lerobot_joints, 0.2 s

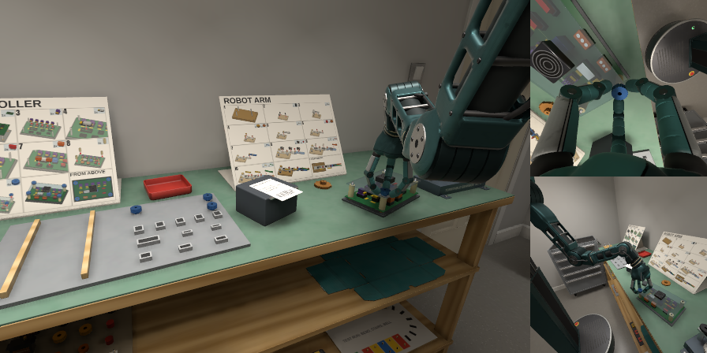R joints 36 21 83 -11 -66 -163, 460 -304 74, 0 0 -100, -61 79 0, 25, tips 0 -20 152, 18 10 153, -18 11 152. Torso joints 795. Base. Camera -7 290 365, 83 -43 -36, -45 -89 3
{"j1.pos": 36.4, "j2.pos": 21.0, "j3.pos": 83.4, "j4.pos": -11.2, "j5.pos": -65.7, "j6.pos": -163.0, "grip.pos": 17, "thumb_x.pos": 0.0, "thumb_y.pos": -20.1, "thumb_z.pos": 152.0, "index_x.pos": 18.2, "index_y.pos": 10.5, "index_z.pos": 152.5, "middle_x.pos": -18.2, "middle_y.pos": 10.5, "middle_z.pos": 152.4, "t1.pos": 795.0, "forward.pos": 0.0, "left.pos": 0.0, "turn_left.pos": 0.0}

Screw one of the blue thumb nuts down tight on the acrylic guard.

{"j1.pos": 36.2, "j2.pos": 21.1, "j3.pos": 83.2, "j4.pos": -12.4, "j5.pos": -66.0, "j6.pos": -161.2, "grip.pos": 4, "thumb_x.pos": 0.0, "thumb_y.pos": -3.1, "thumb_z.pos": 143.0, "index_x.pos": -3.8, "index_y.pos": -2.5, "index_z.pos": 138.5, "middle_x.pos": 3.8, "middle_y.pos": -2.5, "middle_z.pos": 138.4, "t1.pos": 795.0, "forward.pos": 0.0, "left.pos": 0.0, "turn_left.pos": 0.0}
